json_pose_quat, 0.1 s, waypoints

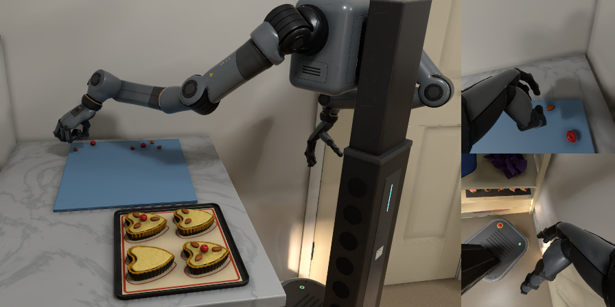R 152 -183 782, -54 4 -84, 83 20 -52, 96, tips 17 -13 122, 29 106 123, 6 107 125, -18 107 121. L 690 489 873, 23 -13 -96, -19 -98 8, 11, tips 17 -27 107, 26 -66 109, 6 -44 75, -13 -40 67. Base. Camera -616 1225 1432, 60 -70 -38, -75 -67 4
{"right": {"position": [0.152, -0.183, 0.782], "rotation": [0.229, -0.613, -0.739, 0.161], "gripper": 0.096, "thumb": [0.017, -0.013, 0.122], "index": [0.029, 0.106, 0.123], "middle": [0.006, 0.107, 0.125], "ring": [-0.018, 0.107, 0.121]}, "left": {"position": [0.690, 0.489, 0.873], "rotation": [0.053, 0.987, -0.088, 0.121], "gripper": 0.011, "thumb": [0.017, -0.027, 0.107], "index": [0.026, -0.066, 0.109], "middle": [0.006, -0.044, 0.075], "ring": [-0.013, -0.040, 0.067]}, "base": [0.000, 0.000, 0.000]}

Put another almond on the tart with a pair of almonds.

{"right": {"position": [0.151, -0.183, 0.782], "rotation": [0.225, -0.616, -0.739, 0.156]}, "left": {"position": [0.704, 0.479, 0.859], "rotation": [0.055, 0.986, -0.092, 0.125], "gripper": 0.012}, "base": [0.001, 0.000, 0.000]}
